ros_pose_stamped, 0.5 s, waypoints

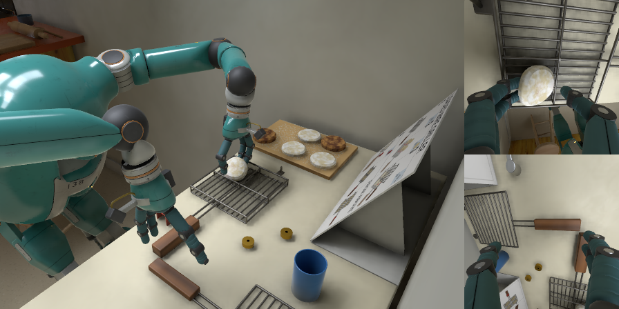R 551 -193 114, 27 -2 -96, -93 24 -27, 126, tips 0 -75 146, 12 74 147, -12 74 147. L 510 170 46, -3 -11 -99, -26 -96 12, 60, tips 0 39 146, 12 -38 147, -12 -38 147. Base. Camera 832 -554 608, -34 76 -56, 91 41 0
right_pose: {position: {x: 0.5509, y: -0.1925, z: 0.1139}, orientation: {x: -0.608, y: 0.782, z: -0.091, w: 0.104}}
right_gripper: {position: 0.1261}
right_thumb: {thumb_x: 0.0000, thumb_y: -0.0749, thumb_z: 0.1456}
right_index: {index_x: 0.0115, index_y: 0.0737, index_z: 0.1467}
right_middle: {middle_x: -0.0115, middle_y: 0.0737, middle_z: 0.1467}
left_pose: {position: {x: 0.5103, y: 0.1696, z: 0.0456}, orientation: {x: 0.989, y: -0.132, z: -0.006, w: 0.059}}
left_gripper: {position: 0.0602}
left_thumb: {thumb_x: 0.0000, thumb_y: 0.0392, thumb_z: 0.1456}
left_index: {index_x: 0.0115, index_y: -0.0379, index_z: 0.1467}
left_middle: {middle_x: -0.0115, middle_y: -0.0383, middle_z: 0.1467}
base: {forward: 0.0000, left: 0.0000, turn_left: 0.000}

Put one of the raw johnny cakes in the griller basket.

right_pose: {position: {x: 0.5507, y: -0.1924, z: 0.1141}, orientation: {x: -0.608, y: 0.782, z: -0.091, w: 0.105}}
right_index: {index_x: 0.0115, index_y: 0.0736, index_z: 0.1468}
right_middle: {middle_x: -0.0115, middle_y: 0.0736, middle_z: 0.1468}
left_pose: {position: {x: 0.5149, y: 0.1862, z: 0.0510}, orientation: {x: 0.991, y: -0.130, z: -0.006, w: 0.038}}
left_gripper: {position: 0.0600}
left_thumb: {thumb_x: 0.0000, thumb_y: 0.0393, thumb_z: 0.1456}
left_index: {index_x: 0.0115, index_y: -0.0377, index_z: 0.1466}
left_middle: {middle_x: -0.0115, middle_y: -0.0380, middle_z: 0.1466}
base: {forward: 0.0001, left: 0.0000, turn_left: 0.000}
